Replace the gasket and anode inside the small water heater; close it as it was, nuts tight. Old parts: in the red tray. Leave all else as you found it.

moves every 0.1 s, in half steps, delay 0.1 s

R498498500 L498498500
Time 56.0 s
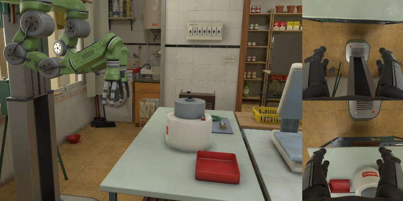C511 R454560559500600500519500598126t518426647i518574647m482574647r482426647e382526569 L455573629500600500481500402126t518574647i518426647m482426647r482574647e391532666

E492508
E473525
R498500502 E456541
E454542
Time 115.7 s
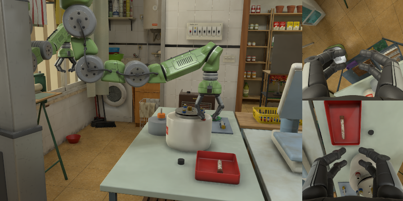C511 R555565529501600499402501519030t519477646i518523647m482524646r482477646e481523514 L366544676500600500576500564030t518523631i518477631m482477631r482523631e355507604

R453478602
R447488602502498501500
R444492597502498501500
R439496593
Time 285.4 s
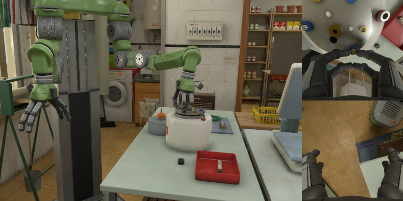C511 R404568486499600499549501587126t519414639i518586640m482586639r482414639e384530557 L531572560482598494534500406010t518513630i518488631m482493631r482507631e489517619

Lm500504497
L500500500500484500500t500496498i500507497r500496498
L502500498500462500500t500495497i500508496m500505497r500495497
Re502502498 L504500496500434500500e493516511
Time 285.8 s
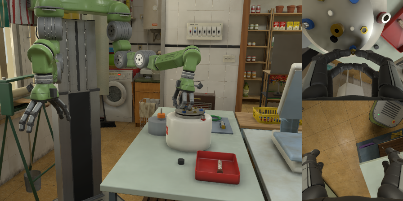C511 R403568486499600499549501587126t519414639i518586640m482586639r482414639e384530557 L532572559484598492546500411008t518512630i518489631m482494630r482506630e488519620

L505502493498412500500
L509500493498398500500
L512500495500394500500
L514502497500394500500
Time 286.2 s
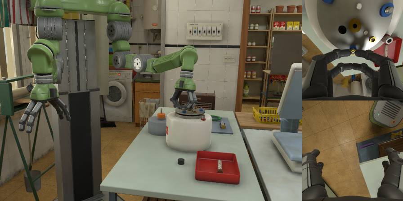C511 R403568486499600499549501587126t519414639i518586640m482586639r482414639e384531557 L534572557493598483593500463008t518512630i518489631m482494629r482506629e485525623

L514502501498394500500
L514500503498394500500
L515502507500392500500
L513502509500394500500
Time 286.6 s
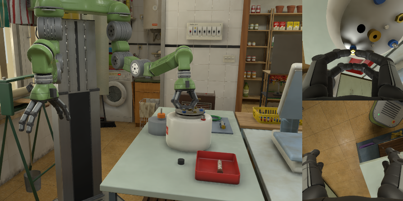C511 R403568486499600499549501587126t519414639i518586640m482586639r482414639e384531557 L537572557506598482595500530008t518512630i518488631m482494629r482506629e483530624

L513502511500394500500
L511502513498394500500
L510502515500394500500
L506502517500392500500
